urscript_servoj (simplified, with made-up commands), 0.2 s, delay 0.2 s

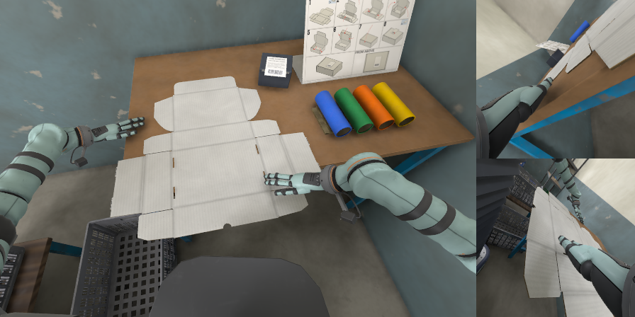R joints 20 54 -33 127 80 -70 3, 359 -144 807, 2 4 -100, 37 93 5, 24, tips 47 87 62, 22 120 81, 3 128 86. L joints 30 51 -15 56 133 -65 -65, 559 399 768, 25 -28 -93, -63 68 -38, 24, tips 46 -87 62, 22 -119 84, 4 -129 86. Torso joints 226. Base. Head 2 50. Camera 144 3 1335, 52 2 -85, 3 -100 0
right: servoj([0.3530, 0.9373, -0.5686, 2.2225, 1.4010, -1.2192, 0.0535])
right: rq_move(178)
right: set_thumb([0.047, 0.087, 0.062])
right: set_index([0.022, 0.120, 0.081])
right: set_middle([0.003, 0.128, 0.086])
left: servoj([0.5191, 0.8900, -0.2577, 0.9831, 2.3270, -1.1376, -1.1337])
left: rq_move(180)
left: set_thumb([0.046, -0.087, 0.062])
left: set_index([0.022, -0.119, 0.084])
left: set_middle([0.004, -0.129, 0.086])
set_torso([0.226])
set_base([0.000, 0.000, 0.0000])
set_head([0.0297, 0.8702])

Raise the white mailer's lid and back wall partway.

right: servoj([0.2737, 0.9407, -0.6442, 2.3948, 1.3181, -1.2423, 0.0926])
right: set_thumb([0.048, 0.087, 0.063])
left: servoj([0.5265, 0.8880, -0.2610, 0.9764, 2.3170, -1.1314, -1.1361])
left: rq_move(183)
left: set_index([0.023, -0.120, 0.082])
left: set_middle([0.004, -0.128, 0.086])
set_base([0.000, 0.000, -0.0005])
